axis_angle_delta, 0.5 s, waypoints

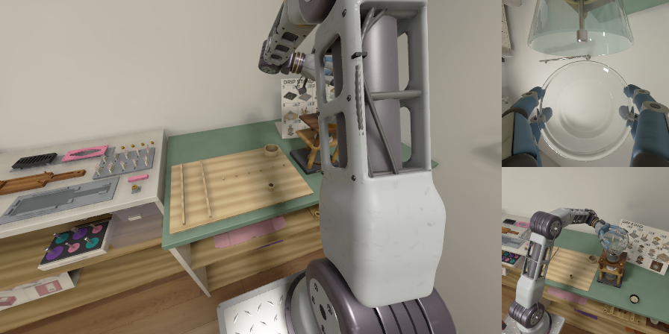R 776 -313 1172, -50 -86 -14, 87 -50 0, 121, tips 19 -70 147, 18 68 147, -18 63 147, -18 -64 147. Head -18 43. Camera 315 164 1313, 70 -23 -68, -31 -95 0

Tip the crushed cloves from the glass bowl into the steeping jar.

position: 0.0 -0.6 3.2; rotation: 0.79 -0.62 0.00 8.7; gripper: 10.6; thumb: -0.2 4.5 0.2; index: 0.2 -7.2 -0.7; middle: 0.2 -6.9 -1.1; ring: 0.2 6.5 -0.9
head: -0.2 0.0
